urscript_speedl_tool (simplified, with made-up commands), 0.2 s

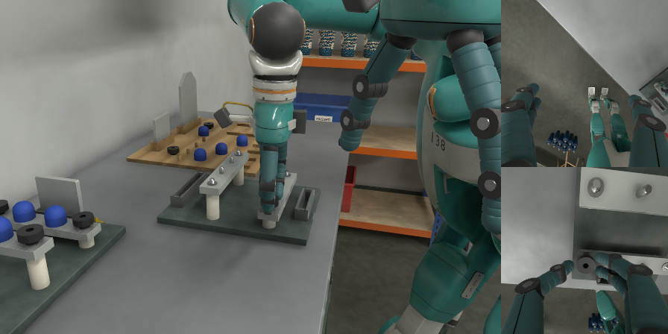R 33 265 560, 0 100 1, 12 -1 99, 30, tips 0 -24 145, 12 23 146, -12 24 147. L 121 104 280, 0 100 0, -42 0 91, 126, tips 0 75 145, 12 -74 147, -12 -74 147. Base. Camera 1180, 1 36 93, 100 -2 0

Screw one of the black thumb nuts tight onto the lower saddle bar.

right: speedl(in_tool([-0.002, -0.001, -0.002, -0.01, 0.00, -0.05]), a=5)
right: rq_move(194)
right: set_thumb([0.000, 0.000, 0.000])
right: set_index([0.000, 0.000, 0.000])
right: set_middle([0.000, 0.000, 0.000])
left: speedl(in_tool([0.000, 0.000, 0.000, 0.00, 0.00, 0.00]), a=5)
left: rq_move(0)
left: set_thumb([0.000, 0.000, 0.000])
left: set_index([0.000, 0.000, 0.000])
left: set_middle([0.000, 0.000, 0.000])
set_base([0.000, 0.000, 0.00])
